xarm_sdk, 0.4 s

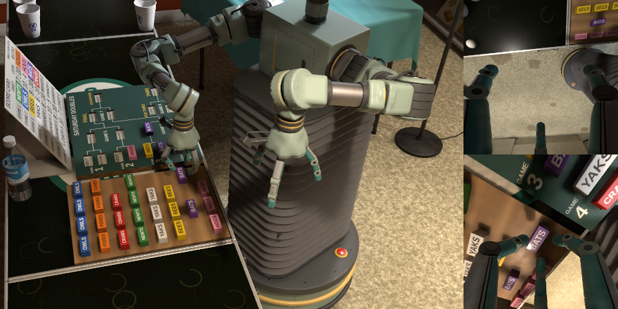R 441 -75 756, 0 0 -100, -91 42 0, 45, tips 0 -31 147, 26 15 147, -26 15 146. L 496 366 1043, 0 0 -100, 0 -100 0, 142, tips 0 82 147, 71 -41 147, -71 -41 147. Base. Camera 1267 1039 1928, -52 -57 -63, -76 65 5
right.set_servo_cartesian([441.1, -75.5, 756.0, -179.9, -0.1, -114.7])
right.set_gripper_position(269)
right.move_thumb(0.0, -30.8, 147.1)
right.move_index(26.4, 15.4, 146.8)
right.move_middle(-26.1, 15.0, 146.5)
left.set_servo_cartesian([495.9, 366.1, 1042.9, 180.0, 0.1, 0.0])
left.set_gripper_position(850)
left.move_thumb(0.0, 82.0, 146.6)
left.move_index(71.1, -41.0, 146.5)
left.move_middle(-71.1, -41.1, 146.5)
base.move(0.0, 0.0, 0.0)

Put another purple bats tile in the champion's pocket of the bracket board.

right.set_servo_cartesian([441.1, -75.3, 753.3, -179.8, 0.1, -114.7])
right.set_gripper_position(270)
right.move_index(26.7, 15.5, 146.9)
right.move_middle(-25.8, 15.1, 146.5)
left.set_servo_cartesian([495.8, 365.4, 1043.2, 180.1, 0.1, 0.0])
base.move(0.1, 0.1, 0.0)
